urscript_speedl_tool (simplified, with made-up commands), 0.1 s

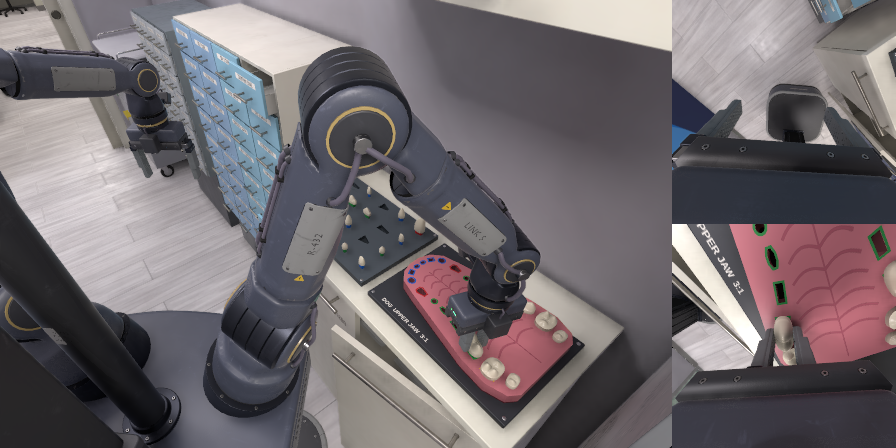R 216 614 372, 0 100 0, 96 0 27, 23. L -406 500 761, 0 100 0, 99 0 -11, 110. Base. Camera 1454, -3 66 75, 100 4 0

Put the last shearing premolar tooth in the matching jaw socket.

right: speedl(in_tool([-0.001, 0.000, 0.021, 0.00, 0.00, 0.00]), a=5)
right: rq_move(254)
left: speedl(in_tool([0.000, 0.000, 0.000, 0.00, 0.00, 0.00]), a=5)
left: rq_move(0)
set_base([0.000, 0.000, 0.00])
